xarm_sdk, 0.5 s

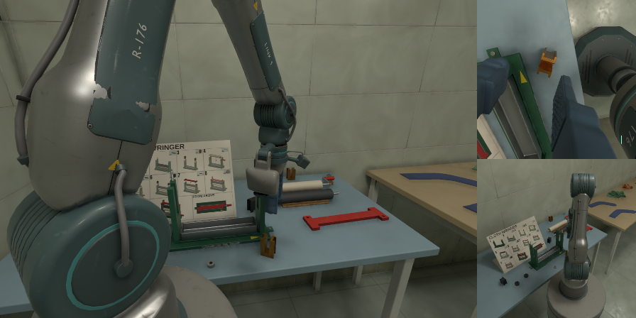R 357 -219 168, 0 1 -100, -95 30 1, 49. Base. Camera -156 -179 481, 94 8 -33, 8 -100 -2
arm.set_servo_cartesian([357.5, -218.7, 168.1, 179.7, 0.2, -107.3])
arm.set_gripper_position(465)
base.move(0.0, 0.0, 0.0)

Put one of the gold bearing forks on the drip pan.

arm.set_servo_cartesian([356.7, -219.3, 124.2, 179.9, -0.1, -107.3])
